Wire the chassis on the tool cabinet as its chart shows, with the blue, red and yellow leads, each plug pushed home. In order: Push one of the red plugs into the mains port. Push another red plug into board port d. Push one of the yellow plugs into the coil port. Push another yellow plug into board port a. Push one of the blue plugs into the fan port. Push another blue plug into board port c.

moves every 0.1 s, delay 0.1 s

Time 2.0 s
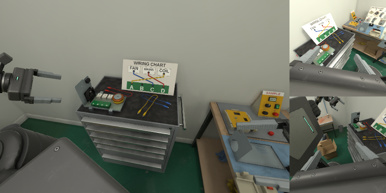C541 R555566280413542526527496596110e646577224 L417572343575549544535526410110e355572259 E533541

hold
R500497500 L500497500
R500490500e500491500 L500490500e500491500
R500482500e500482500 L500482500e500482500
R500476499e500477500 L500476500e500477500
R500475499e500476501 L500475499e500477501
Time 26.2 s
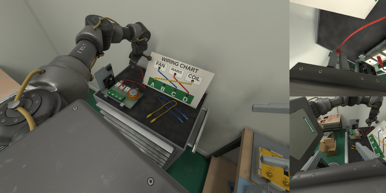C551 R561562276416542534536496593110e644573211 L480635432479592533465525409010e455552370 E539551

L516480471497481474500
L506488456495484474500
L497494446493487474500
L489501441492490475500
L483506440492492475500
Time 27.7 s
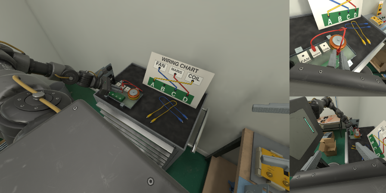C551 R561562276416542534536496593110e645573211 L462642375578560516521500402011e377553332 E539551

hold
hold
hold
hold
hold
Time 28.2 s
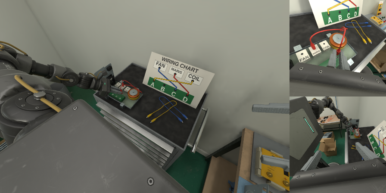C551 R561562276416542534536496593110e644573211 L462643375578560516521499402011e377554333 E539551

L500503498
L500505496
L500507496501500500500
L500508496
L499509497500500501500
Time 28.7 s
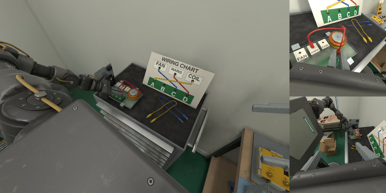C551 R561562276416542534536496593110e644573211 L462646373578560517521500402011e378555334 E539551

L500508499
L500507499
L500506500
L500505500
hold
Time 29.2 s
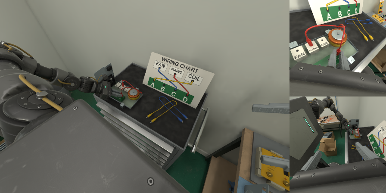C551 R561562276416542534536496593110e644573211 L462649373578560517521500402011e379556335 E539551

hold
L500506500
L500508500
L500511500
L499513500
L499513500
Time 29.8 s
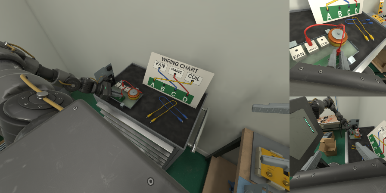C551 R561562276416542535536496593110e644573211 L462650374579559517521501402011e380557337 E539551

L499513500
hold
hold
hold
L500507500
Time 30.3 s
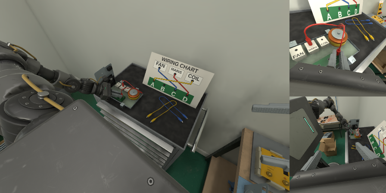C551 R561562276416542535536496593110e644574212 L462650374580558518521501402011e380557337 E539551

L500501500
L500500500
hold
hold
hold
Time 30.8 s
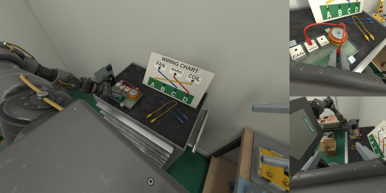C551 R561562276416542534536496593110e644573211 L462650373578560516520500402011e380556335 E539551

L500500500500500500510
hold
hold
hold
hold
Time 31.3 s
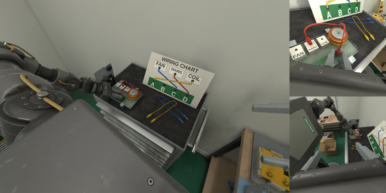C551 R561562276416542534536496593110e644573211 L462650373578560516521500402021e380556336 E539551

hold
L495496499
L488490497
L476479495
L470469493
L484460492497500503500
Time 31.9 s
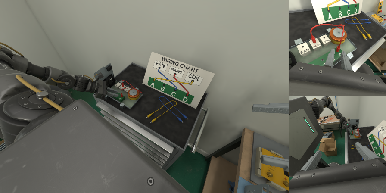C551 R561562276416542534536496593110e644573210 L453642371578560517521500402021e373550327 E539551

L507457493494500508500
L525467491490500514500
L535481488486499519500
L541490485485498522500
L544493482486497523500
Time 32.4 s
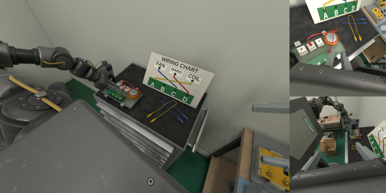C551 R561562276416542534536496593110e644573211 L465627365559581504524487404021e375548330 E539551

L544498479487496523500
L545502477488495523500e571528565
L545507476489495523500e585520562
L544510476490495524500e594505554
L542515476490495524500e598495543
